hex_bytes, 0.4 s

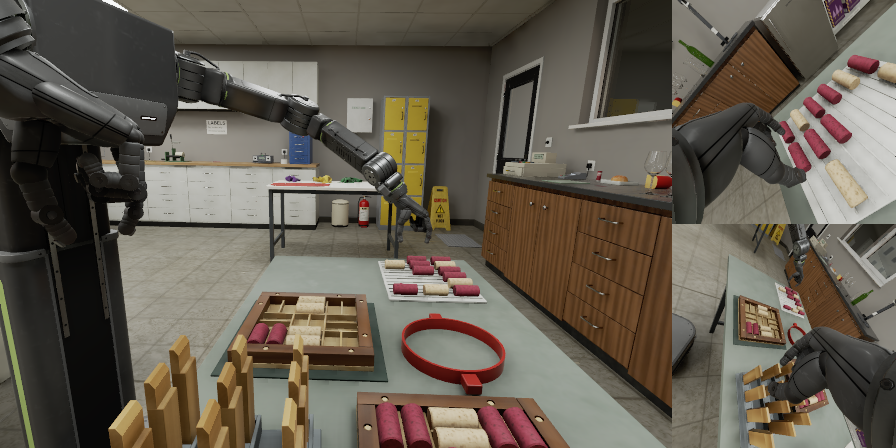R -182 59 254, 0 100 0, 64 0 77, 15, tips 12 20 104, 13 60 105, 5 36 62, -9 34 55, -18 32 50. L 207 220 861, 0 100 -1, -100 0 6, 37, tips 13 -5 105, 12 -73 105, 6 -37 62, -9 -34 55, -18 -33 50. Base. Camera 301, 0 21 98, 100 -2 0

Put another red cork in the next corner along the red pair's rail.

800804800800800800CEF80080080080080080080080080080080080080080080079E7AD8B47EC8097E78BF800800800800800800800800800800800800800800800800800800
